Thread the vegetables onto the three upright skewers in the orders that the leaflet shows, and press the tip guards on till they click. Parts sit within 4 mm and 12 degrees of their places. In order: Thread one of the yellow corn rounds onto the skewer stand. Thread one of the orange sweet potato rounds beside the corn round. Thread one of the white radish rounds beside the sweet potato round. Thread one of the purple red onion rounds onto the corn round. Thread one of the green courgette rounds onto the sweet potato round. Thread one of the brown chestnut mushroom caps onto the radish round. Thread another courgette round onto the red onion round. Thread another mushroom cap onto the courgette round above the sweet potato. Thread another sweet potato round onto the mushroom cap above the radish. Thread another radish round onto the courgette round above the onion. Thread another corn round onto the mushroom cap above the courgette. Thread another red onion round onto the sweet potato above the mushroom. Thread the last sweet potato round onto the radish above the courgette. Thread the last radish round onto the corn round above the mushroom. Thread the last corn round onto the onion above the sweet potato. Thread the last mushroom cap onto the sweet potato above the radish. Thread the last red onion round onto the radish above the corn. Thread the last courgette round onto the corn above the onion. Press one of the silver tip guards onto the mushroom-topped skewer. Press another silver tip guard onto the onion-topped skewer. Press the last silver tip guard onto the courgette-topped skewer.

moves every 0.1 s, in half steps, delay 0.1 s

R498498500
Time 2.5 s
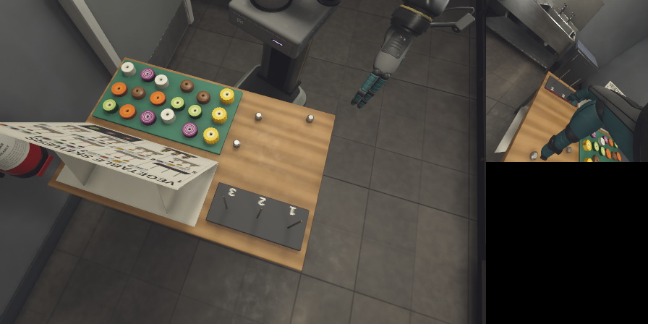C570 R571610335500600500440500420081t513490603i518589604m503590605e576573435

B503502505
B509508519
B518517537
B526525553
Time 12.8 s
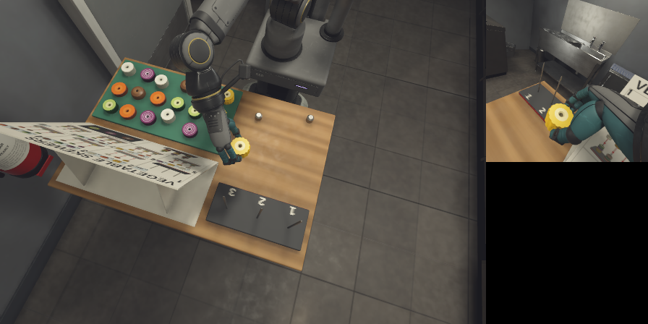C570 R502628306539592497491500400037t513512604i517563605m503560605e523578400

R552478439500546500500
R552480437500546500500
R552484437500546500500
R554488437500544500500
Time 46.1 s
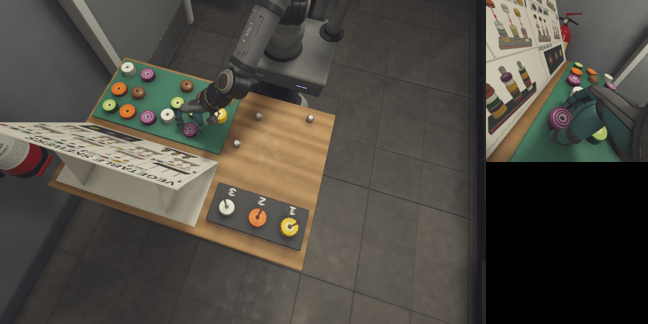C570 R465666338483592464410500543042t513510605i518565605m503565606e534577397

Rt500509499i500496499m500498499
Rt501515498i500492499m500497498
Ri500492499m500496499
R498496500t501515498i499490499m500494499
R498478498
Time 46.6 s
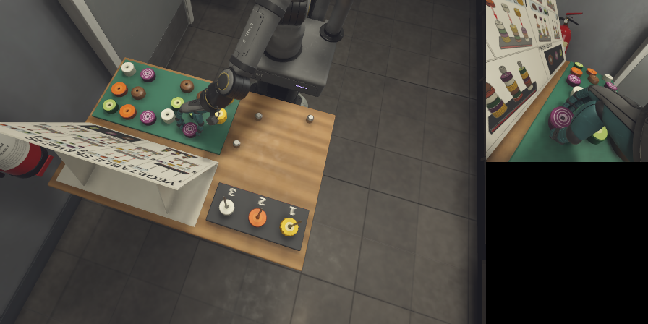C570 R465666338483592465410500543040t513512604i518564605m503564605e534577397

R501452494500498498500
R518426478500488498500
R538410458500476500500
R558412438500464500500
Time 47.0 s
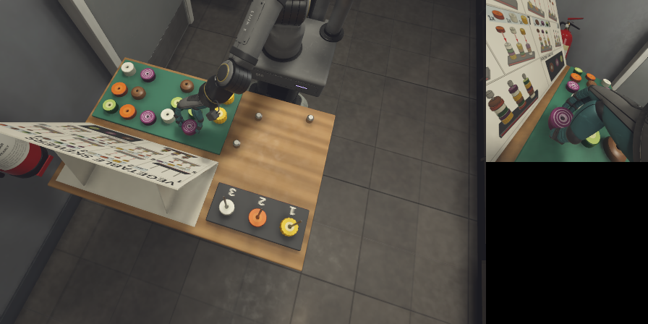C570 R467657336485592464408501540039t513512604i517564605m503564605e534575401

R569420425500460500500
R577432418500458500500
R580438414500458500500
R584444414500458500500
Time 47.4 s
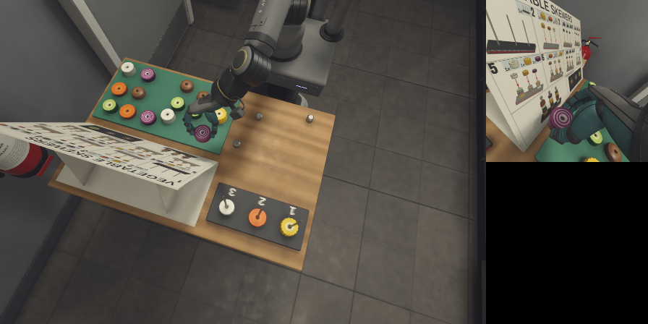C570 R480643323494592461401500516039t513512604i517564605m503564605e536573407

R584448412500456500500
R586450411500456500500
R584452410500458500500
R586456409500458498500
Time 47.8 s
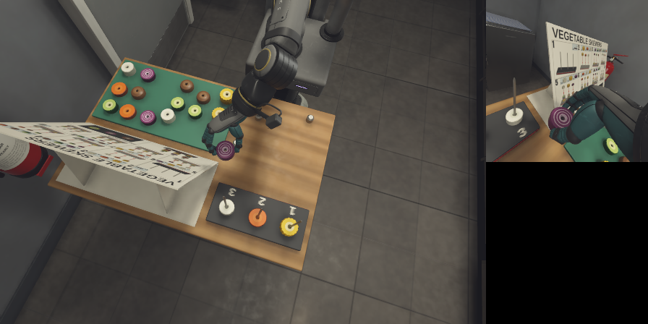C570 R495633307504592462401500489039t513512604i517564605m503564605e537573405

R586462407500458498500
R588466407498456498500
R589470405498456500500
R589474405498456500500
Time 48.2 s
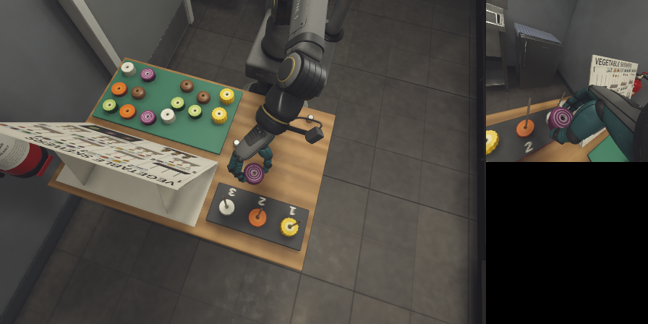C570 R512626290514592464407500463039t513512604i517564605m503564605e538576397

R589482405498458500500
R580490414498464498500t500514498
R569496425498472498500
R551500445
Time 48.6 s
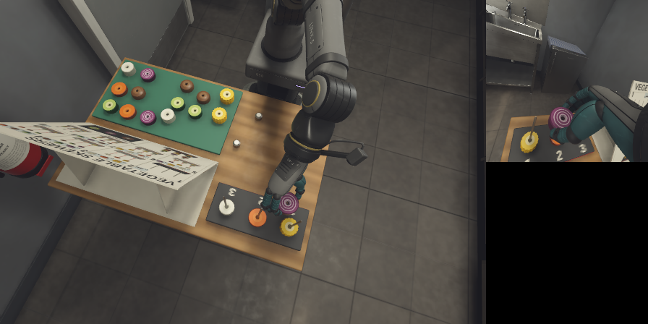C570 R527623274523592469419500442039t513512604i517564605m503564605e538584386

R533502465
R516502482500498500500
R505500493
hold
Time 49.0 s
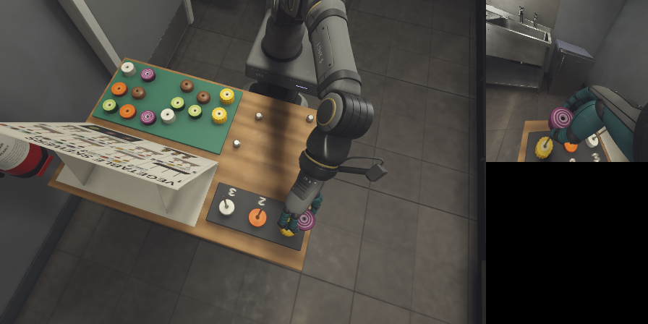C570 R533624267524592470422500438039t513512604i517564605m503564605e540591378

R498498500498500500500
hold
hold
R500508500
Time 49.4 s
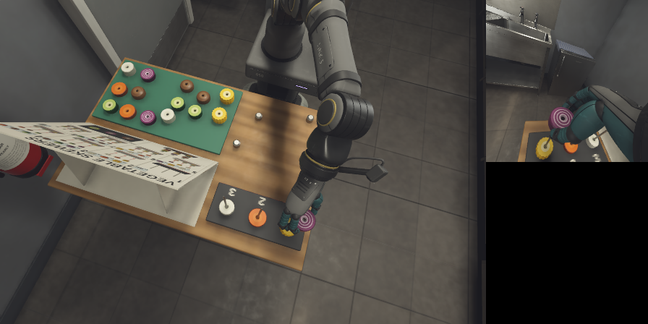C570 R533624267524592470422500438039t513512604i517564605m503564605e540592378

R502516500
R502524500
R500526500
R498532500
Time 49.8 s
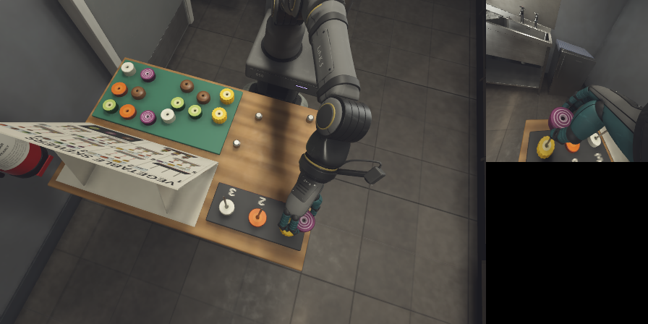C570 R534627267524592469422500438039t513512604i517564605m503564605e540591378

R498540500
R500558500
R500574500e496504496
R498590500e497506494
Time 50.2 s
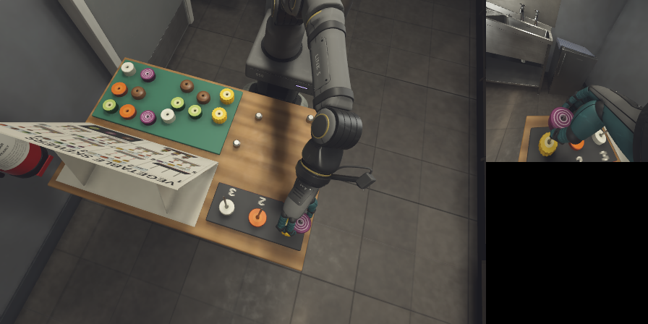C570 R534635267524592469422500438039t513512604i517564605m503564605e540591378

R498594500
R498584500
R500570502
R498550502
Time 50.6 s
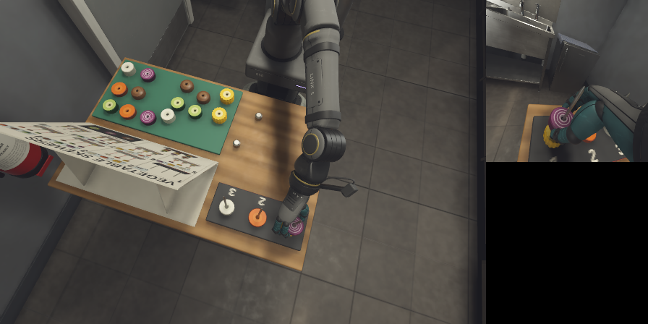C570 R534650267524592469422500438039t512512604i517564605m503564605e540593377

R498536500t500511499i500493499m501496499
R498520500t500504500i500498500m500499500
R498510500t500499500i500501500m500501500
Rt500499500m500501500
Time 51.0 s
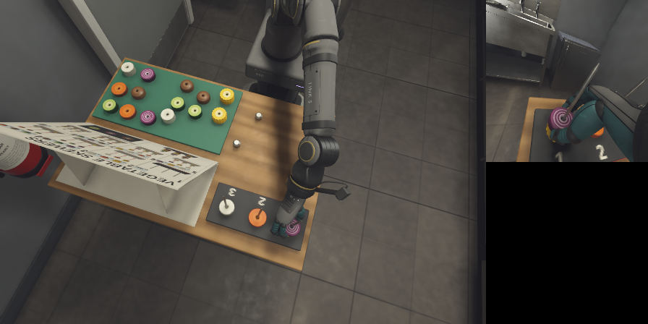C570 R534658267524592469422500438041t512511605i518564606m503564606e541594375

Rt500499500i500502500m500502500
Rt500498500i500502500m500502500
Rt500495500i500507500m500507500
Rt500492500i500509500m500509500
Rt500495500i500507500
hold
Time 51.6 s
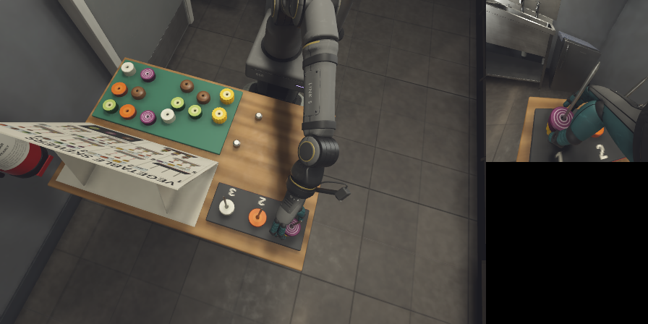C570 R534658267524592469422500438053t512506605i518572606m503571606e541595375

Rt501500500
R498498502
hold
hold
hold
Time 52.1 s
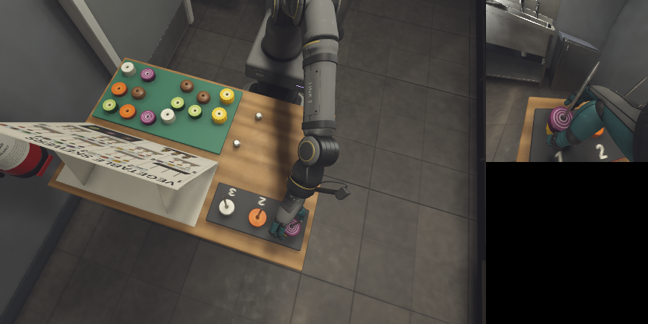C570 R534658267524592469422500438059t513503605i518575606m503575606e541594375

R496478502
R497454510
R504434540
R509432571t500502500i500499500m500498500
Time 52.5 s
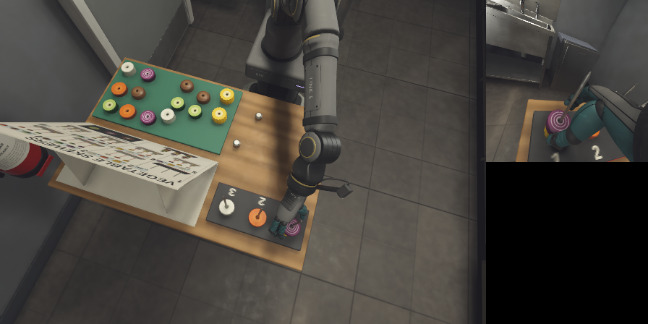C570 R534653268524592469422500438059t513504605i518575606m503575606e541593376

R493442597i500499500m500499500
R466456606502502500500t500507500i500497500m500497499
R431474601t500499500i500501500m500500499
R408484591502504500500t500505500i500498500m500498500
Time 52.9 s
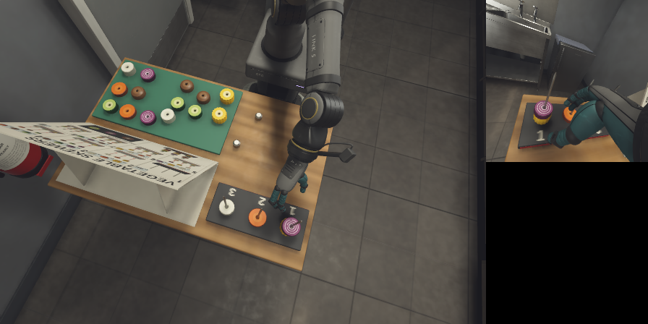C570 R532643284524592469421499438053t513507605i518573606m503573605e541580390

R395492580502504498500t500499500i500499500m500500501
R388496573502506500500
R386498567502506500500
R384500565
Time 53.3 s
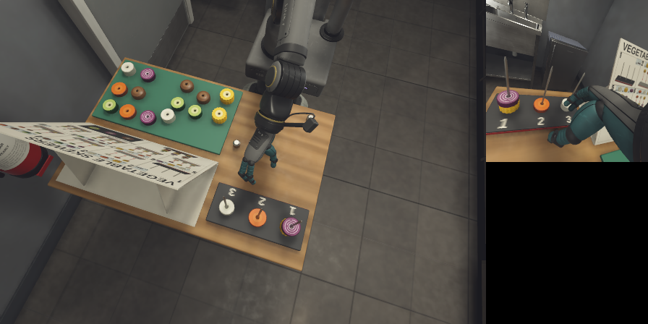C570 R513642299523592469420500440053t513507605i518573606m503573606e537574403

R384500563500504500500
R384502563500504500500
R384502563500506500500
R384502563502506500500
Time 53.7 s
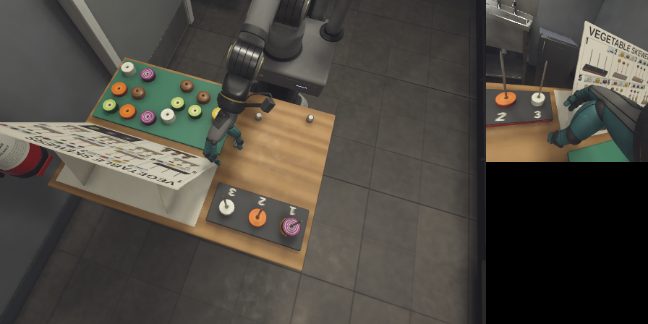C570 R493642311523592468418500443053t513507605i518573606m503573606e532572409

R384502563502506500500
R384500563
R384500563500504500500
R384500563500504500500
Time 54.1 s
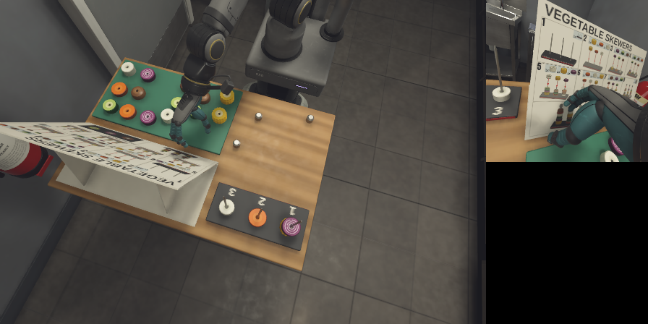C570 R472642322522592468416501445053t513507605i518573606m503573606e528572412

R384502563500506502500
R386504563
R385506561500504502500
R385506561500504500500
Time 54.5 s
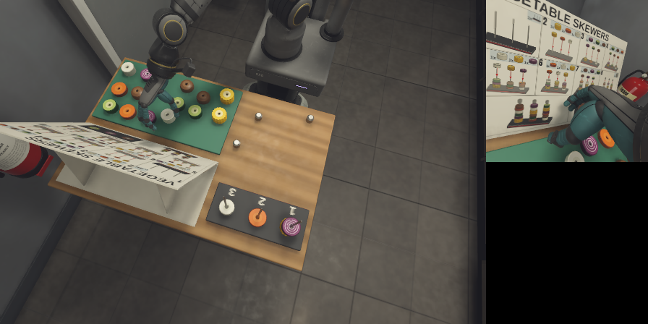C570 R451643334521592467415500448053t513507605i518573606m503573606e520574412

R385508561500506500500
R386512563500506500500
R386516563500506500500
R386522563
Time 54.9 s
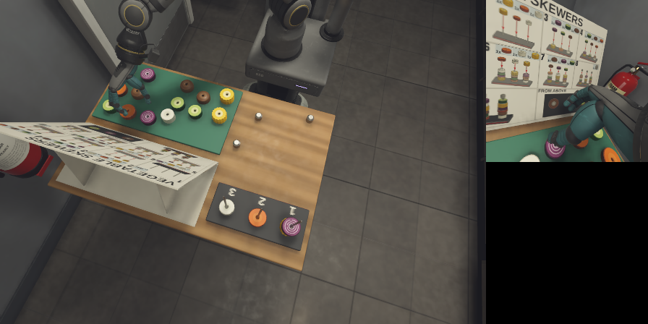C570 R430644345520592466413501450053t513507605i518573606m503573606e510578412

R387528561500504500500
R393534559500506502500
R404538551
R422540542
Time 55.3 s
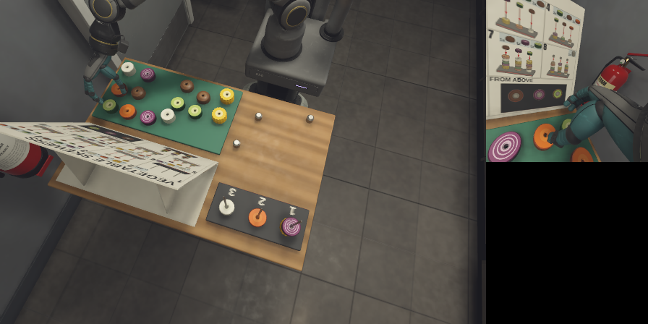C570 R410650357519592466412501453053t513507605i518572606m503573606e496587413

R445534529
R466524519
R485512509
R494504503500502500500
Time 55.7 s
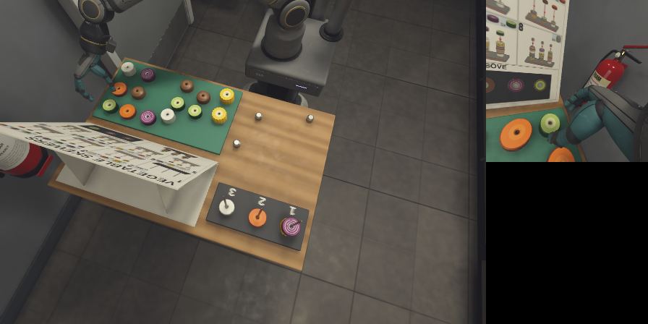C570 R401655362519592466412500453053t513507605i518572606m503573606e488597414

hold
hold
R500500500
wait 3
R502500498
hold
hold
